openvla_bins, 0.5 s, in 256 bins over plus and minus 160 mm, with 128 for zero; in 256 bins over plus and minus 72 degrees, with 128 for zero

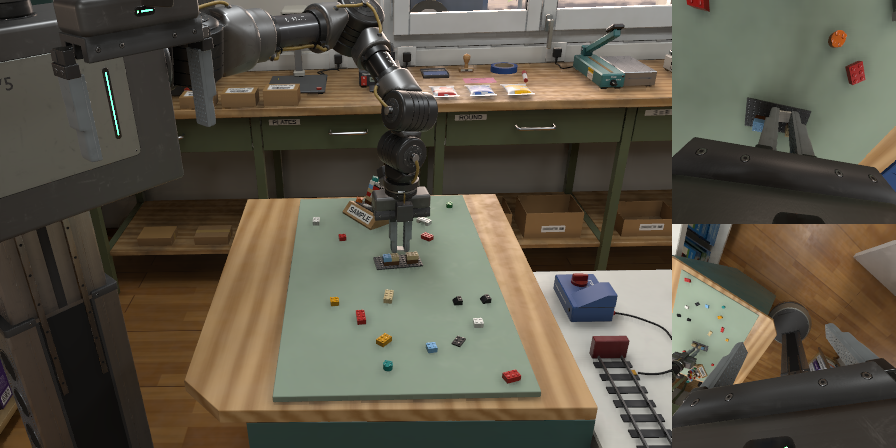R -172 -89 581, 4 89 46, -70 35 -63, 110. L 133 44 1298, 3 89 46, 99 -8 8, 15. Base. Camera 1545, -3 -89 -46

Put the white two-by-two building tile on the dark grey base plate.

128 128 128 128 128 128 255 128 132 130 128 128 128 16 128 128 128
